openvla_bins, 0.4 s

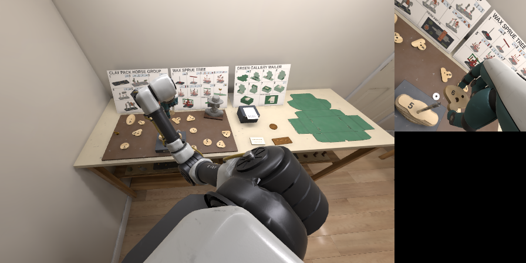R -141 -95 647, 0 64 77, -16 -76 63, 26, tips 14 18 124, 15 75 125, 7 45 63, -10 42 56, -22 42 51. Base. Head -45 50. Camera 694, 0 -64 -77

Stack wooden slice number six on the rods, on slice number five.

120 135 123 128 129 129 29 128 128 128 128 128 128 128 128 128 128 128 128 128 128 128 128 128 128 128 128
